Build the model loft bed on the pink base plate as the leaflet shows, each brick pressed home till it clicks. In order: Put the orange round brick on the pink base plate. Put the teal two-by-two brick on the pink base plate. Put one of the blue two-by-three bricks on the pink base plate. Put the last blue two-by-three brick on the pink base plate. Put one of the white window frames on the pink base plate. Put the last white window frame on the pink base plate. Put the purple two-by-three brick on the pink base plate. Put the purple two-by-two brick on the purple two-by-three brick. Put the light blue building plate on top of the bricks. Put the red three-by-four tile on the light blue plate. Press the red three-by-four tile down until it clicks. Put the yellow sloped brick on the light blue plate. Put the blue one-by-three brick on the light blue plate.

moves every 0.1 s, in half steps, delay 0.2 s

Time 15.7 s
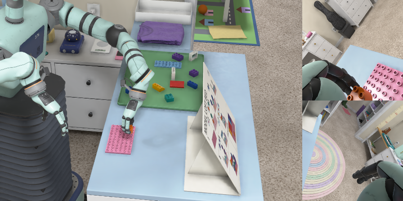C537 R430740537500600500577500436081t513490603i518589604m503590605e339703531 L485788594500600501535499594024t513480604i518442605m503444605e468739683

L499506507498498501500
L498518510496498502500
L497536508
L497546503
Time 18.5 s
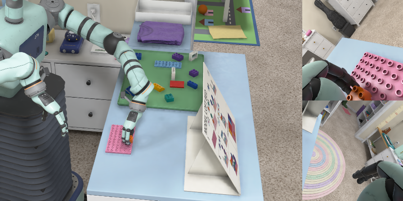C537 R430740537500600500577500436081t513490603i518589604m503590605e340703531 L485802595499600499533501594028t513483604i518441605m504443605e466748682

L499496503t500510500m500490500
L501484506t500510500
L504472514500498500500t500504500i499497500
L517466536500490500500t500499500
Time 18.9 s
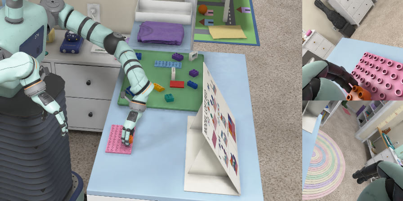C537 R430740537500600500577500436081t513490603i518589604m503590605e340703531 L485802595499600499533501594044t513490604i518433605m504434605e466748683

L530464561500484500500e527476565
L544476588500478500500e526480585
L557490606500472500500e518490597
L561496615500470500500t500499500e510494599
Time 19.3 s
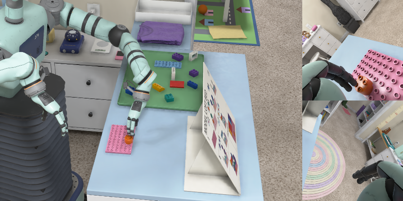C537 R430740537500600500577500436081t513490603i518589604m503590605e340703531 L490795605500600499525501597047t513491604i518432605m504432605e470744692

L562498617501470502500e503494593
L562498617501470502500e496492588
L561498615500470500500
L560498611502472499500
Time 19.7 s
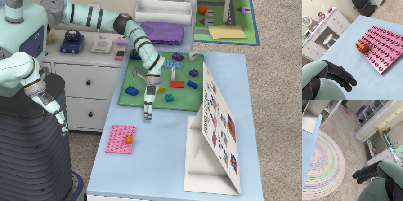C537 R430740537500600500577500436081t513490603i518589604m503590605e340703531 L505795630500600499502501600046t513490604i518432605m504432605e473742715

L556498604503474501500
L549498592501476502500
L539498577500480500500
L531498558502484499500
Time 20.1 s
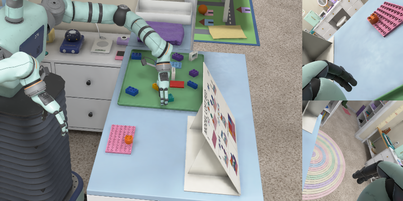C537 R430740537500600500577500436081t513490603i518589604m503590605e340703531 L518795653500600499480501598046t513490604i518432605m504432605e471740732

L522500543502488499500
L512506527
L507510515500498500500
hold
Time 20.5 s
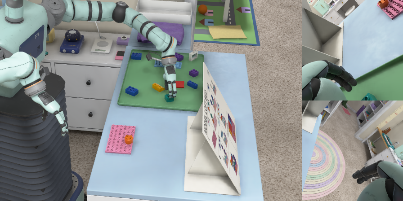C537 R430740537500600500577500436081t513490603i518589604m503590605e340703531 L525796665500600500470500595046t513490604i518432605m504432605e469740738

hold
hold
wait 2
L497498499
hold
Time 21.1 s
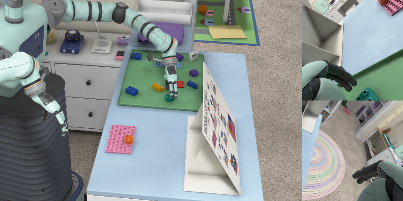C537 R430740537500600500577500436081t513490603i518589604m503590605e340703531 L525797666500600500469500595046t513490604i518432605m504432605e468741739

hold
hold
L498506501
L498516501
L496522502
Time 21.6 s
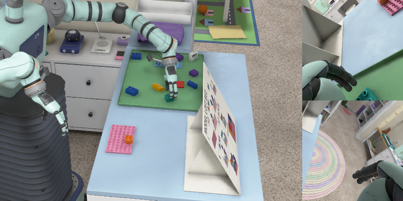C537 R430740537500600500577500436081t513490603i518589604m503590605e340703531 L525797666500600500469500595046t513490604i518432605m504432605e468741738

L496520502e501506493
L498510501
hold
hold
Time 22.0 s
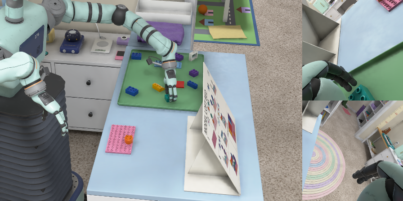C537 R430740537500600500577500436081t513490603i518589604m503590605e340703531 L525802666500600500469500595046t513490604i518432605m504432605e468743738

hold
Lt500495500i500505500m500504500
hold
Lt500495500i500505500m500504500
Lt500496500i500505500m500504500
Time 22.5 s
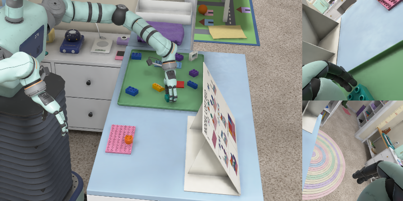C537 R430740537500600500577500436081t513490603i518589604m503590605e340703531 L525802666500600500469500595042t513489604i517434605m504433605e468743738

Lt500496500i500505500m500504500
Lt500496500m500504500
Lt500496500i500504500m500504500
Lt500496500i500504500m500504500
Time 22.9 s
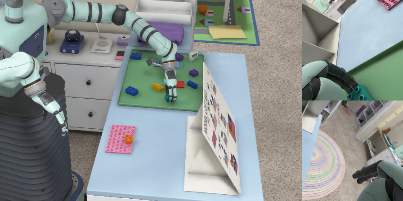C537 R430740537500600500577500436081t513490603i518589604m503590605e340703531 L525802666500600500469500595031t513483604i517440605m504439605e468743738

Lt500501500i500499500m500504500
Lt500496499i500502499m499500500
Lt501488497i500507498m500502499
Lt501480495i500512497m500504498
L497492499t501480495i500513497m500506498
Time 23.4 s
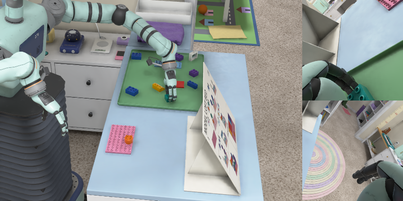C537 R430740537500600500577500436081t513490603i518589604m503590605e340703531 L525802666500600500469500595029t513483605i518441605m504441605e468743738

L495480498
L484468485500502500500t502481495
L469458466500506500500m500506498
L452462443500510500500i499513496
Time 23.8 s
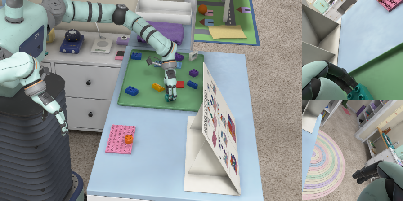C537 R430740537500600500577500436081t513490603i518589604m503590605e340703531 L525801665500600500469500595026t513481604i518442605m503441605e468742738

L436480422500512500500
L425490409500514500500
L422494406498516501500
L421496404498518501500
